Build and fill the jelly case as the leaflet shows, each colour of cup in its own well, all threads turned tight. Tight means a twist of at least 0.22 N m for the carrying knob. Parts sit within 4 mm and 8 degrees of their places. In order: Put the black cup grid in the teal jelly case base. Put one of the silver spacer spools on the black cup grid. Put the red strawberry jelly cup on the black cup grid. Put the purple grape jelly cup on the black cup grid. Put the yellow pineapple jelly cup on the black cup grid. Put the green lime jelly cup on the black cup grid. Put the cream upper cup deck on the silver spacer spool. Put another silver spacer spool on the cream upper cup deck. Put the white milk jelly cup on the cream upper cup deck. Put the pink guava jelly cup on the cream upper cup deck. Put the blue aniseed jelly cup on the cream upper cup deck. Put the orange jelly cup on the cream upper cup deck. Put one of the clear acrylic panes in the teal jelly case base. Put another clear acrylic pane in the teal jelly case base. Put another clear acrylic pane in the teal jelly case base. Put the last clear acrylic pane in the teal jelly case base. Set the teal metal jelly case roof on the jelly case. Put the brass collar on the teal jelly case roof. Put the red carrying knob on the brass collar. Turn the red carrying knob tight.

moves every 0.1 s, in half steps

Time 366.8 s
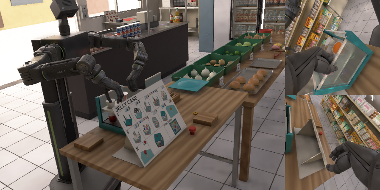C521 R460620534500600500600500506020t512523604i518556605m504556606r490556602l476557592e367586553 L477648637515597482576500565000t513466605i518453605m503455605r490458602l476457592e477597731

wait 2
Lt500495498i500502499m500501499
L500498504t499500500i500501500m500501500r500501500
Lt500501500i500499500m500499500r500499500l500499500
L498494504t500501500i500498500m500498500r500498500l500498500
L498484504t500502500i500497500m500497500r500497500l500497500
L500470506498496498500t500503500i500497500m500497500r500496500l500496500
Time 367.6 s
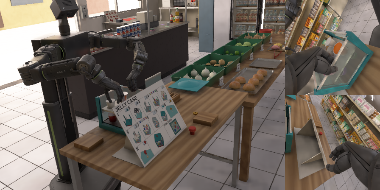C521 R460620534500600500600500506020t512523604i518556605m504556606r490556602l476557592e367586553 L477646637515597482576500565005t513469605i518450606m503453605r490456602l476455592e478597731

L505458516498488498500t500508500i500492500m500491500r500487500l500488500
L511452530498480498500t500508500i500495500r500489500l500490500
L516452549498470496500r500492500
L523454561498462494500l501496500
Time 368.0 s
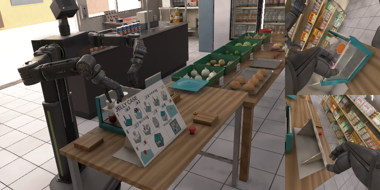C521 R460620534500600500600500506020t512523604i518556605m504556606r490556602l476557592e367586553 L479639642519597483567499574020t513477605i518444606m503445605r490445602l476445592e478592737

L525458567498456494500
L527460569498454494500e485460573
L527464569498454494500
L527468569498454494500
